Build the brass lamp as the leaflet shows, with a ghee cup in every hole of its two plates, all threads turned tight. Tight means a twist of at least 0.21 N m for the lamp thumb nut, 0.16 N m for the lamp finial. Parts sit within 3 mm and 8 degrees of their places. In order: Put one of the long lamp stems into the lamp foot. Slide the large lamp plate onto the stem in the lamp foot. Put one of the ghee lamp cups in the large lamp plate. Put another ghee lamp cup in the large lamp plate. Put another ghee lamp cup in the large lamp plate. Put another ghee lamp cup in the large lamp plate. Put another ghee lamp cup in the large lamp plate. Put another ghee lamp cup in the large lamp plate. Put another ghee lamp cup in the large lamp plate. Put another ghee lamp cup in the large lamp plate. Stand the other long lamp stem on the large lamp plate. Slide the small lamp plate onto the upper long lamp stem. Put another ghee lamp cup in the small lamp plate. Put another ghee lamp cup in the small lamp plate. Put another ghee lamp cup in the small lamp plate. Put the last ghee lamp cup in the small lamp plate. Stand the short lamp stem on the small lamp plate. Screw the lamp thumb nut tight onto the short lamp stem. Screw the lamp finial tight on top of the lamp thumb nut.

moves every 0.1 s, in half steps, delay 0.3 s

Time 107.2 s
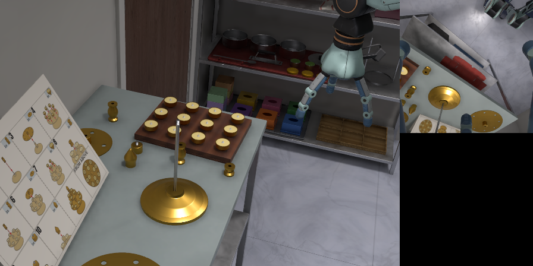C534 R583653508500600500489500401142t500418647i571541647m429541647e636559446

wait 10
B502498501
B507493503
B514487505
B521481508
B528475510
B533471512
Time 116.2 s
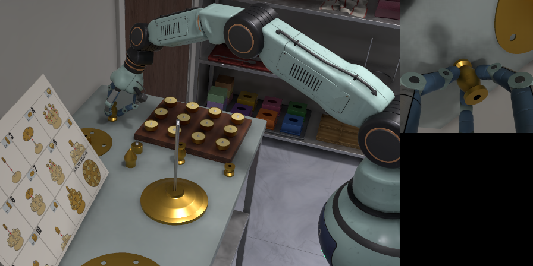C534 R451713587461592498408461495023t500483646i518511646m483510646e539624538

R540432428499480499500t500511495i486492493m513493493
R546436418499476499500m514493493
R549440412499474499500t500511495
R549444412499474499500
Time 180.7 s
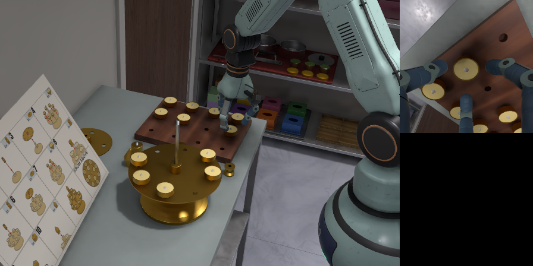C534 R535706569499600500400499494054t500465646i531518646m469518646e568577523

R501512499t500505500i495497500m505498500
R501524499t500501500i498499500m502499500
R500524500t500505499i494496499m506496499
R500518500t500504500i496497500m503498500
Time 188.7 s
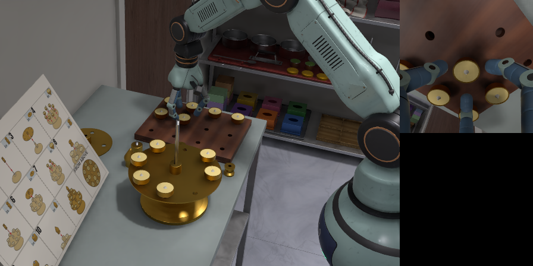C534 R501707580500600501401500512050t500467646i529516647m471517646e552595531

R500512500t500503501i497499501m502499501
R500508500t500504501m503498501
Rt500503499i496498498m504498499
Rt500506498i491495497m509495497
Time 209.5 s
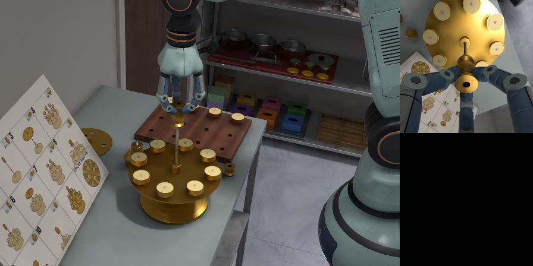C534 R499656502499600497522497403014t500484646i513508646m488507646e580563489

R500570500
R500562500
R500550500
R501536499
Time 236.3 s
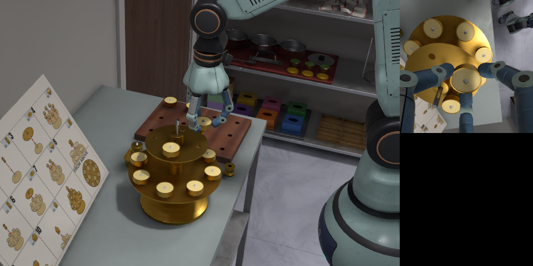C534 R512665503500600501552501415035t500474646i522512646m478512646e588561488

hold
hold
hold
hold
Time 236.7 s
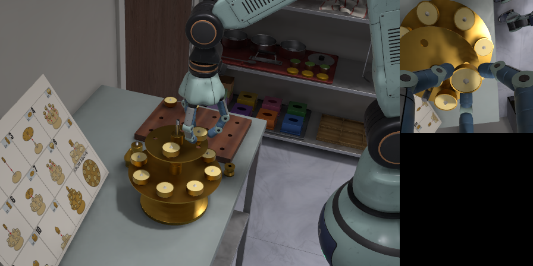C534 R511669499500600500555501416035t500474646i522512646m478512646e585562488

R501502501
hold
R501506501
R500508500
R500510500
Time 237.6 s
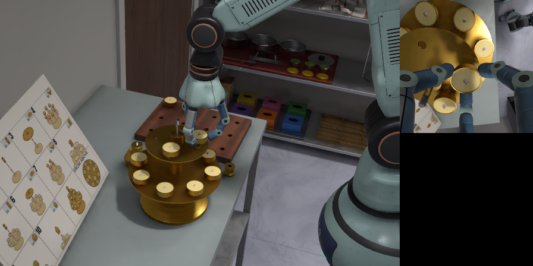C534 R511671499499600500555501416035t500474646i522512646m478512646e585562488

R500510500
R500510500
R500508500
R500504500
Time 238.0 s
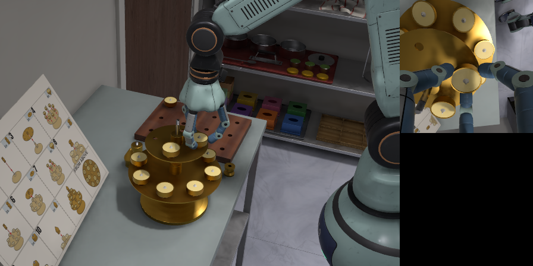C534 R511672499499600500555501416035t500474646i522512646m478512646e584562488

hold
hold
R500500500t500502499i497498499m503498499
R500498500t500499500i499500500m500500501
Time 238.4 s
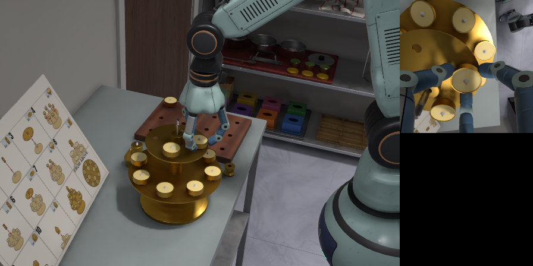C534 R511674499499600500555501416035t500474646i522512646m478512646e583562488

R499496501t500498500i502501500m498501500
R499492501t500496500i504502500m496502500
R500476500t500492500i508504500m493504499
R501460501500502500500i507504500m493504500
R502458510500504500500
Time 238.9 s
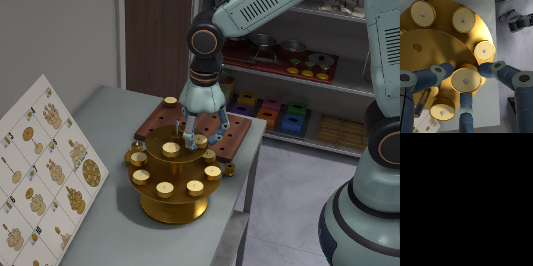C534 R511673499499600500555501416037t500473646i523513646m477513647e583562488

R506470524500506500500
R512490553500508500500
R519510581499512499500
R523526598500518497500
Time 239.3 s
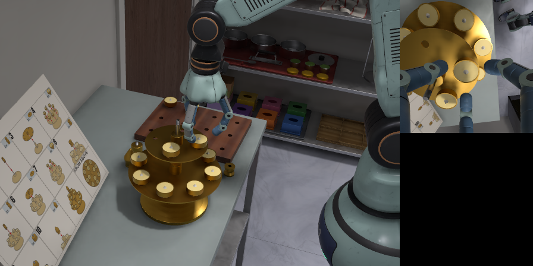C534 R512665500499600500553501415054t500465646i530517646m470517646e588561488

R523536603501520499500
R522542605503522500500
R522544605501522501500
R516544605501524501500
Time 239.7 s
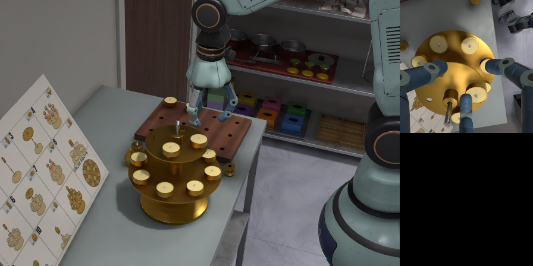C534 R515667516500600499545500411054t500465646i531517646m469517646e586562490

R508544606503524500500
R499546606501524499500
R494546607501526499500
R485546607503526500500
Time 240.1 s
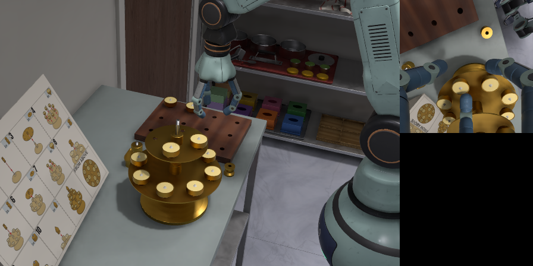C534 R519678541500600499527499404054t500465646i531517646m469517646e576566502

R478544606503524500500
R474544605503522500500
R471546602501522501500
R471546600501520501500
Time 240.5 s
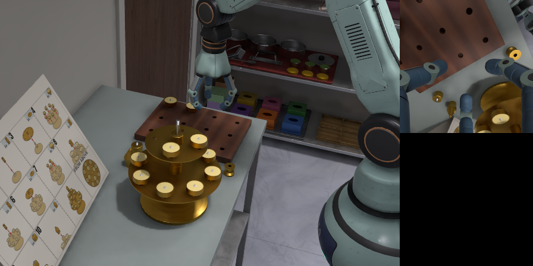C534 R518686561500600499511499401054t500465646i531517646m469517646e569573513

R472546595503518500500
R478544576503514500500
R482542556501510501500
R489538530
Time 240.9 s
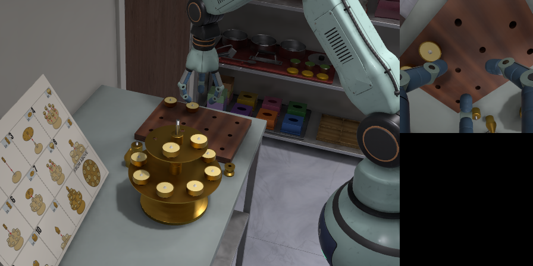C534 R512696584501600499495499400054t500465646i531517646m469517646e560587529

R496534510
R499520501
hold
hold
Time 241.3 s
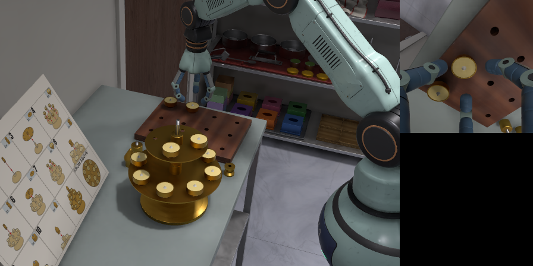C534 R508705596501600499488499401054t500465646i531517646m469517646e556599539

R499512499t500505500i495498500m505498500
R497524500t500501500i499500500m501500500
R499524501t500504500i494497499m506497499
R499518501t500504500i496498500m504498500
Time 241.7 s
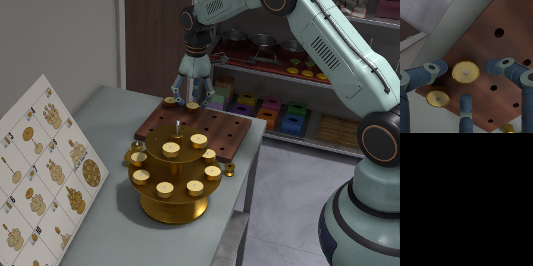C534 R508707597500600499488500401054t500465646i531517646m469517646e555600540

R500510500
R500506500t500504501i497498501m503498501
Rt500504501i497498501m503498501
Rt500502499i497498499m503498499
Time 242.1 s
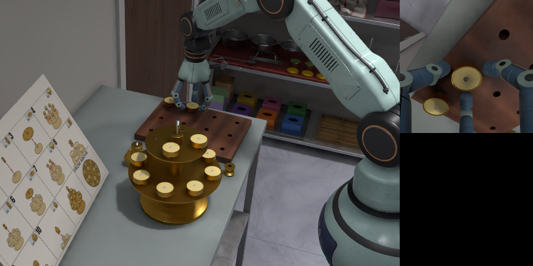C534 R507712597500600500488500401044t500469646i526515646m474515646e554602541

Rt500507498i491495497m509495497
Rt500501500i498499500m502499500
R500496500t500502499i497499499m503498499
R500480500t500506498i493496497m508496497
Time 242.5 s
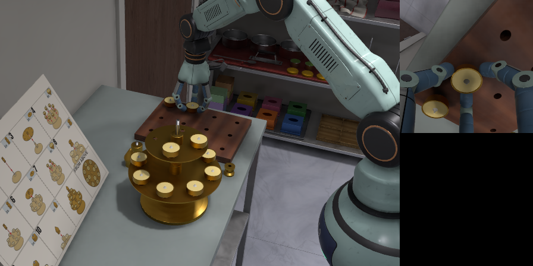C534 R507713597500600500488500401037t500474647i523513647m477513647e554603541

R498462496t500508497i490494496m511494496
R494448476500494500500m510495496
R489438455500486500500t500506498i492495497m509495497
R485432433500478500500i492496497m508495497
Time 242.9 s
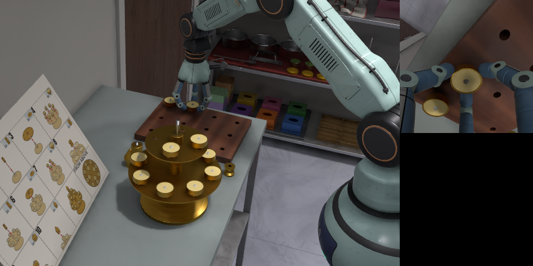C534 R507711597500600500488500401035t500474646i522513646m478513647e554602541

R481428416500472500500
R479432409500468500500
R478434408499466499500
R477436405499464499500
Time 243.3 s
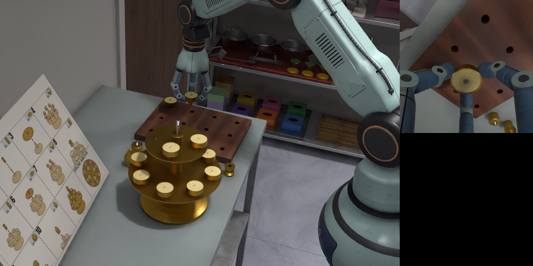C534 R505698588500600500497500400034t500475646i522512646m478513646e556592532

R477438402499462499500
R476442401499460499500
R474448397499460499500
R474456394499460499500
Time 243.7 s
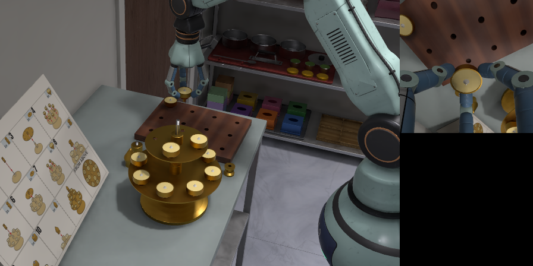C534 R501683568500600501523501403034t500475646i522512646m478512646e560580518

R474464394499462499500
R474472391497464500500
R474478388497464500500
R474482391499468499500
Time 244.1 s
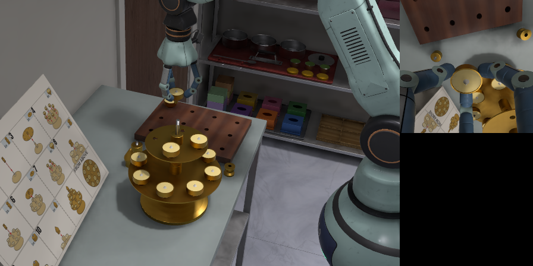C534 R496672545500600501551501414034t500475646i522512646m478512646e564573505

R474486394500472500500
R478492408499478501500
R483500429497484500500
R489512458
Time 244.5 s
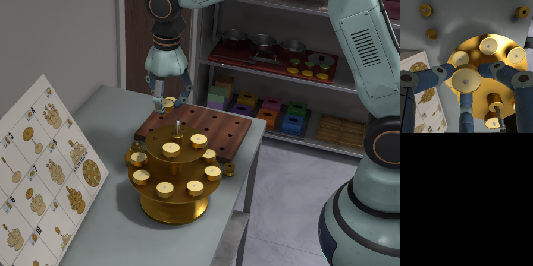C534 R490667521501600501572500430034t500475646i522512646m478512646e566570496

R495522482
R497518495500498500500
R500506500
R500500500499500501500
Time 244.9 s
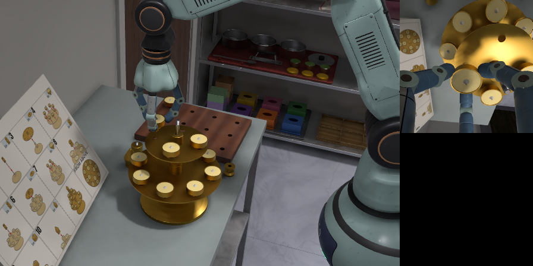C534 R487667505501600501580500439034t500475646i522512646m478512646e565570491

hold
hold
hold
R501500501
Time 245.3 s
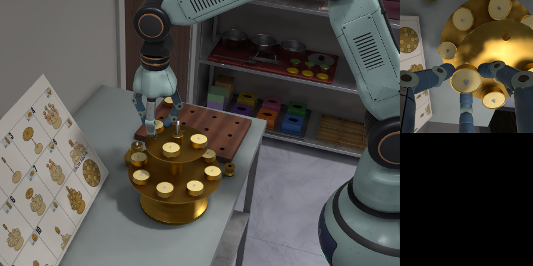C534 R486669504500600500580500440034t500475646i522512646m478512646e565571491

R503502503
R503506503
R501510501
R500510500
R500510500
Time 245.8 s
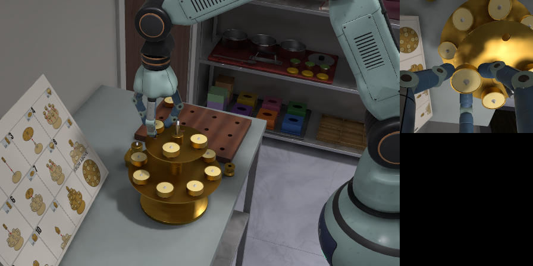C534 R487669505500600500580500440034t500475646i522512646m478512646e565571491

R500510500
R500510500
R500510500
R500510500
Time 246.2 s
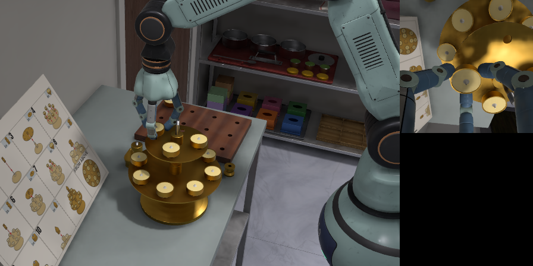C534 R487672505500600500580500440034t500475646i522512646m478512646e564571492

R500506500
hold
hold
R500500500t500503499i496498499m504498498
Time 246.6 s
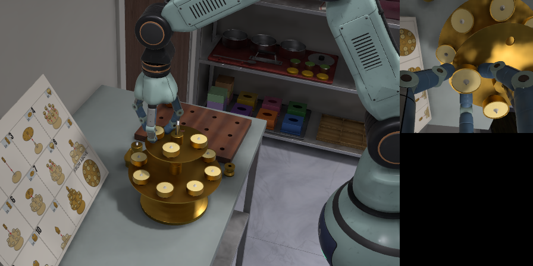C534 R487674505500600500580500440034t500475646i522512646m478512646e563572492

R500498500t500501500i499500500m501500500
R500496500t500498500i502501500m498501500
R500492500t500496500i504502500m497502500
R500476500t500491500i508504500m492505500
R501460501500502500500t500492500i507504500
R501458511500506500500m495503500
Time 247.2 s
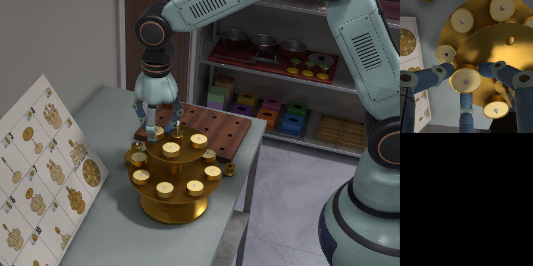C534 R487673505500600500580500440038t500473646i523513646m477513647e563571492

R502466525500510500500
R502488555501516499500
R504508583501524499500
R505524603500530500500
